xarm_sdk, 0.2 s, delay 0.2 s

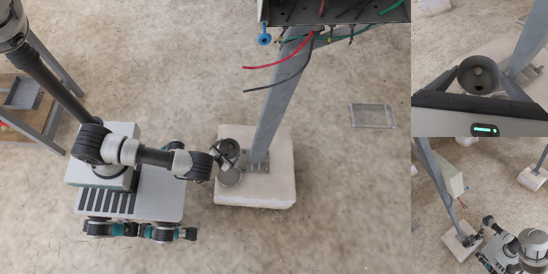R 484 244 121, 34 68 -65, 77 -60 -23, 119. Camera 465 -306 1498, -8 41 -91, 100 8 -5
arm.set_servo_cartesian([484.0, 243.9, 120.6, -160.8, -46.8, 37.9])
arm.set_gripper_position(789)

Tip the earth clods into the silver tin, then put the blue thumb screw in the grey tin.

arm.set_servo_cartesian([478.6, 160.6, 127.2, -139.7, -33.2, 6.8])
arm.set_gripper_position(724)
